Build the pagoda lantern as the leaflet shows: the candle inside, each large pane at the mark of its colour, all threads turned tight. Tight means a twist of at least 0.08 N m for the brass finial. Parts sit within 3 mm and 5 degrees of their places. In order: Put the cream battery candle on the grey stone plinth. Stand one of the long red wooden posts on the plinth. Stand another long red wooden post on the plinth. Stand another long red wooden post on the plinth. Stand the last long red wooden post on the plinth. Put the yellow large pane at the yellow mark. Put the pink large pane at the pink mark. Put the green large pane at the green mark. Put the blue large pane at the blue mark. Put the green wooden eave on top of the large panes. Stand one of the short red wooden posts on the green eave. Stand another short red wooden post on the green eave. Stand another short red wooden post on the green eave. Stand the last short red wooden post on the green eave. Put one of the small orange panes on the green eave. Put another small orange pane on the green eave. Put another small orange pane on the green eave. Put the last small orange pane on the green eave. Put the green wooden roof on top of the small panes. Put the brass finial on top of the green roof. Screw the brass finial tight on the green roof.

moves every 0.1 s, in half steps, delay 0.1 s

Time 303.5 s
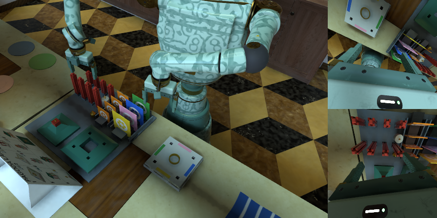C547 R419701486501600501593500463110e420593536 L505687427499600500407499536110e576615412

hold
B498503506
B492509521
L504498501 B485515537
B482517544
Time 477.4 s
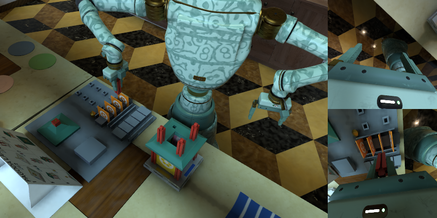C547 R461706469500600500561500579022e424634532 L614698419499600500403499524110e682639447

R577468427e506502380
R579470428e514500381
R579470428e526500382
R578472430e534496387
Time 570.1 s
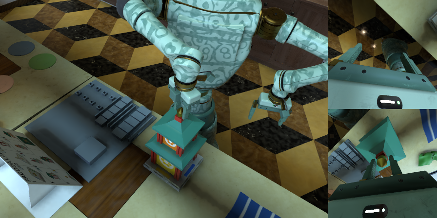C547 R524665398499600500553500415037e480598455 L614698419499600501403499524110e682639447

R499502502500424500500
R499502502500400500500
R500502500499394502500
R500500500497396501500
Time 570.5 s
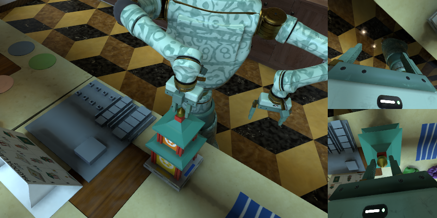C547 R525665398500600500590500456037e478602453 L614698419499600501403499524110e682639447

R499500502500396500500
R499500502500396500500
R499500502500394500500
R500500500499394502500
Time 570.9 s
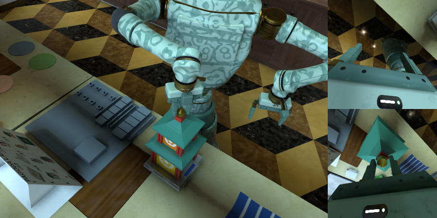C547 R525665398500600500591500541037e474612451 L614698419499600501403499524110e682639447

R500500500499396502500
R500500500499396502500
R499500502500394500500
R499500502500394500500
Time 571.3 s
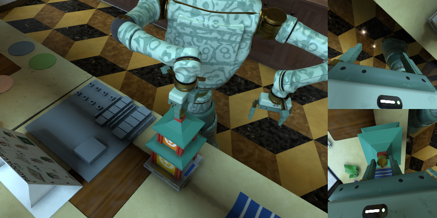C547 R525665398500600500537500593037e474619450 L614698419499600501403499524110e682639447

R499500502500394500500
R502500501499396502500
R500500500499396502500
R499500502499394502500
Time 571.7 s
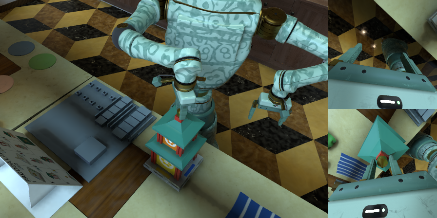C547 R525665398500600500470500595037e474624449 L614698419499600501403499524110e682639447

R499500502500396500500
R501500503500396500500
R502500501500394500500
R500500500500394500500e506518499
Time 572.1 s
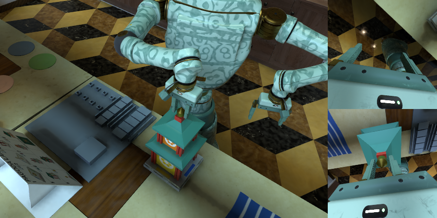C547 R525665398500600500412500547037e476631448 L614698419499600501403499524110e682639447

R499500502500396500500e500506500
R499498502498394499500e497500501
R500498500498394499500e500500500
R500498500499406502500e503500499
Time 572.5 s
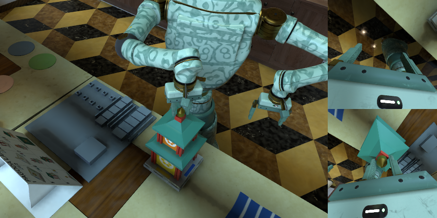C547 R524665398500600500404500471037e477633448 L614698419499600500403499524110e682639447

R501500503499420502500e500500500
R501500503500440500500
R499500502500458500486e497496501
R500500500500478500500
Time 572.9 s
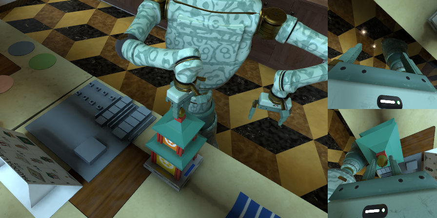C547 R525665398499600500432500426035e477633448 L614698419499600501403499524110e682639447

R500498500500492500500
hold
R500498500500502500495
R500500500500514500500
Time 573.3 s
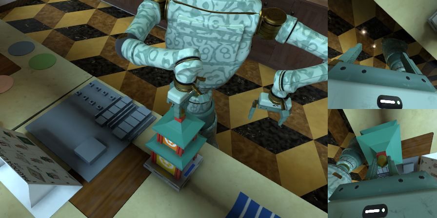C547 R525666398499600500437500422027e477633448 L614698419499600501403499524110e682639447

R500500500500530500500
R499500502500560500500
R500500500500588500500
R500500500500604500500
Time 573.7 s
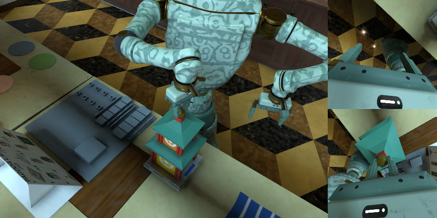C547 R525666398499600500416499446027e476630448 L614698419499600500403499524110e682639447

R500500500500608500500
R500500500500608500500
R500500500498608499500
R500498500498608499500
